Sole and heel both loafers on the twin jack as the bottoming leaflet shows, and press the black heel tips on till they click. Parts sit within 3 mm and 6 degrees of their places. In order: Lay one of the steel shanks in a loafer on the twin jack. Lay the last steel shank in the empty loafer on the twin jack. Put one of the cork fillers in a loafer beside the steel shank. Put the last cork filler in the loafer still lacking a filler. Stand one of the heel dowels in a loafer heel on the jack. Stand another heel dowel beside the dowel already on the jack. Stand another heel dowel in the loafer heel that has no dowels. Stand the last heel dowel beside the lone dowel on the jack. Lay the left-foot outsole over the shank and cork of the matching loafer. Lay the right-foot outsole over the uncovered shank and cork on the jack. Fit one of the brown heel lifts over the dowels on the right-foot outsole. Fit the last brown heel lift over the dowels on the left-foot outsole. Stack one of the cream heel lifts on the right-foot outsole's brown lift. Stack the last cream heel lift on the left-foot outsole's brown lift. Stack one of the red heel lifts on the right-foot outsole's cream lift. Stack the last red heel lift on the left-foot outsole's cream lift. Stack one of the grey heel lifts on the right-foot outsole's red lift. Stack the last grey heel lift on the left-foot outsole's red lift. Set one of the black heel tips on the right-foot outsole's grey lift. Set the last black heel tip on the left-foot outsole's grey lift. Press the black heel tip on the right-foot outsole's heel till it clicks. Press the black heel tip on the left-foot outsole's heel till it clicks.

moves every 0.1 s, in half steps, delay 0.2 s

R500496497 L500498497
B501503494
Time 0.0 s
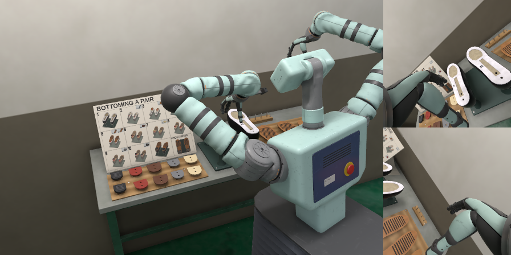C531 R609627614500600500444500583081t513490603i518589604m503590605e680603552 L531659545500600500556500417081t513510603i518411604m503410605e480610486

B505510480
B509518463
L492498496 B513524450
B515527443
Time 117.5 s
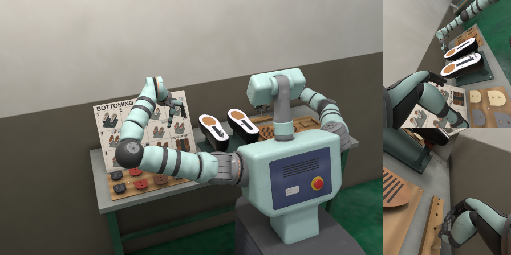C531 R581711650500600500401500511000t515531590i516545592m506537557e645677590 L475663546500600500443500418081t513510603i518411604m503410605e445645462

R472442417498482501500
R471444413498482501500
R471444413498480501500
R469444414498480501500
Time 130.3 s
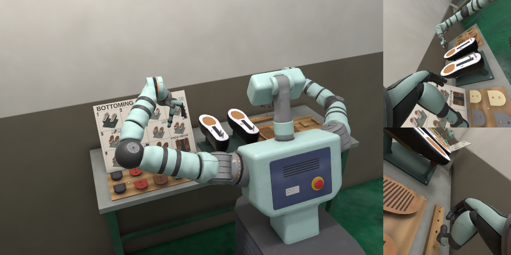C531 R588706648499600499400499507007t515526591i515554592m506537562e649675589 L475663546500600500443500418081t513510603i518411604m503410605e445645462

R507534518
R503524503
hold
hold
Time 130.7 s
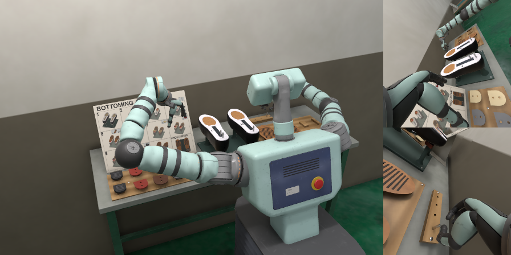C531 R590713654500600499401500512007t515526591i515554592m506537562e646678590 L475663546500600500443500418081t513510603i518411604m503410605e445645462

hold
R500498497
hold
R499498496
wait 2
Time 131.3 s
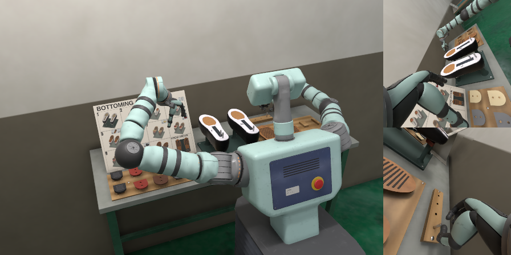C531 R590714654500600500401500512007t515526591i515554592m506537562e646678590 L475663546500600500443500418081t513510603i518411604m503410605e445645462

hold
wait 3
R502510499
R502524499
R500526497
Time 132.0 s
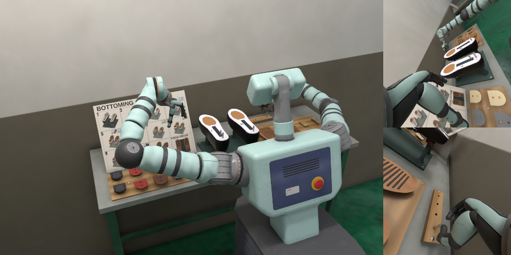C531 R590715654500600500401500512007t515526591i515554592m506537562e646679590 L475663546500600500443500418081t513510603i518411604m503410605e445645462

R500518497
R500508497
hold
hold
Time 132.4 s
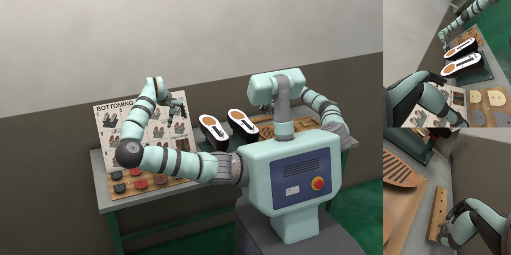C531 R590719654500600500401500512007t515526591i515554592m506537562e646681589 L475663546500600500443500418081t513510603i518411604m503410605e445645462

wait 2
Rt500504500i501495500
hold
Rt500504500i500495500
Rt500503500i500495500
Ri500495500
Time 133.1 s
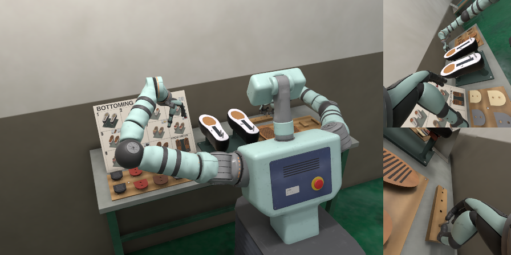C531 R589719654500600500401500512002t515529591i515550592m506537562e646681589 L475663546500600500443500418081t513510603i518411604m503410605e445645462

Rt500503500i501495500
Rt500499499i500499499
Rt501502498i501497498m500500499
R503498497i501497497m500500497
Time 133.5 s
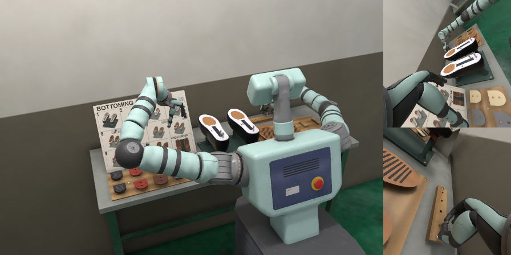C531 R589719654500600500401500512000t515530591i516546593m506537562e646681589 L475663546500600500443500418081t513510603i518411604m503410605e445645462

Rt501504498i501496498
R500490497m500500497
R500476497m500500497
R501460494
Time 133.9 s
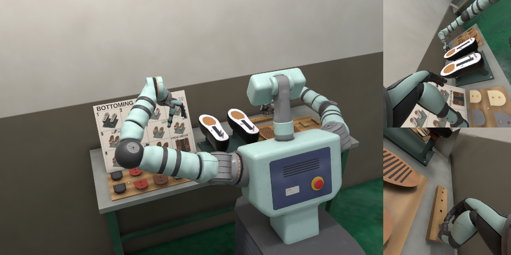C531 R590719654500600500401500512000t515530590i516545592m506537559e646681589 L475663546500600500443500418081t513510603i518411604m503410605e445645462

R498444488502498499500m500500497
R488436469502494499500
R475438440500488500500
R468442423498484501500e521494494
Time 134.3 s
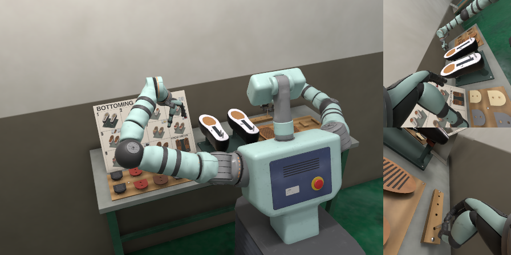C531 R589710653501600501401500511000t515530590i516545592m506537556e648676589 L475663546500600500443500418081t513510603i518411604m503410605e445645462

R464446414498482501500
R461448411498480501500
R461448411498480501500
R460448409498480501500
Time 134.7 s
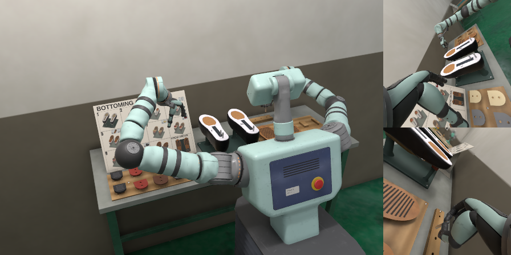C531 R581698636500600501400500499000t515531590i516545592m506537555e653674587 L475663546500600500443500418081t513510603i518411604m503410605e444645462

R460448409498480501500
R460448409497480500500
R461448411497480500500
R460452409498480501500
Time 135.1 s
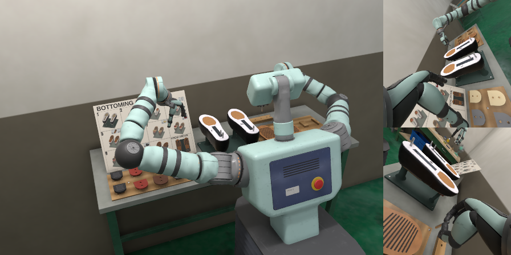C531 R573688617500600501401500484000t515531590i516545592m506537555e652670588 L475663546500600500443500418081t513510603i518411604m503410605e444645462

R457460406498478501500
R458470403498478501500
R458480400498478501500
R459488405498480501500
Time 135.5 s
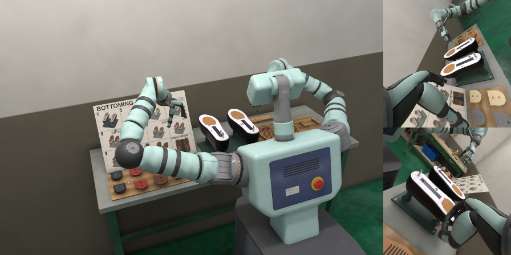C531 R563679597500600501405501469000t515531590i516545592m506537555e646667590 L475663546500600500443500418081t513510603i518411604m503410605e444645462

R463494416497482500500
R473500435497484500500
R486510460498490501500
R495510481
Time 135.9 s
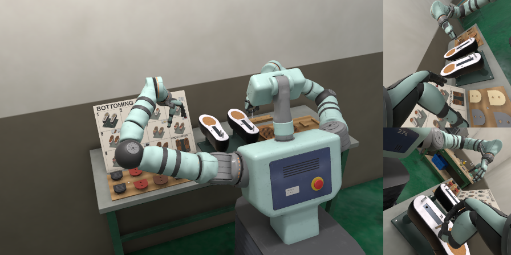C531 R555677578501600501410501456000t515531590i516545592m506537555e637667592 L475663546500600500443500418081t513510603i518411604m503410605e444645462

R499504493
R500498497498500501500
R502498499
hold
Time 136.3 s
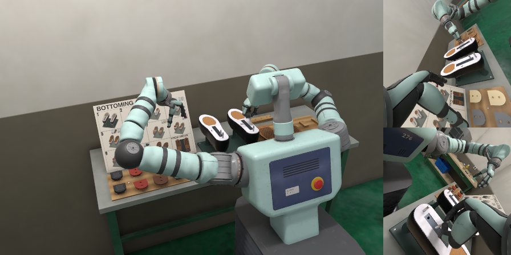C531 R553679575500600501411500454000t515531590i516545592m506537555e636669592 L475663546500600500443500418081t513510603i518411604m503410605e444645462

hold
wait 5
R504496499
hold
hold
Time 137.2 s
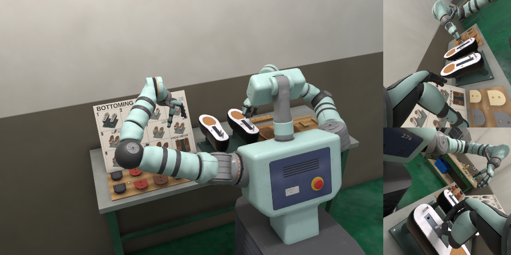C531 R553679575500600500411500454000t515531590i516545592m506537555e637669592 L475663546500600500443500418081t513510603i518411604m503410605e444645462

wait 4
R503500482
R502504465
R502506465500498500500
R501508473
